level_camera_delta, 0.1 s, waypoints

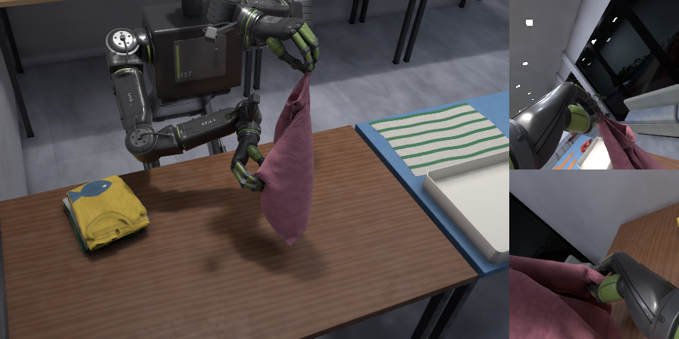R 74 891 928, 62 24 -74, -78 9 -62, 1, tips 16 41 122, 21 58 125, 4 57 124, -13 54 121, -27 56 109. L 141 579 953, 63 69 -36, -60 72 35, 0, tips 15 -43 122, 21 -56 125, 4 -55 124, -12 -52 121, -28 -54 110. Base. Camera 1138, 4 68 74, 100 -6 0

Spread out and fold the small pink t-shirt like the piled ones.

R470490510498481508499t500505498i500496499m500499500r500500500l500500500 L505505520499507497500t501496498i499504499m500501500r500499500l500500500 B500500500
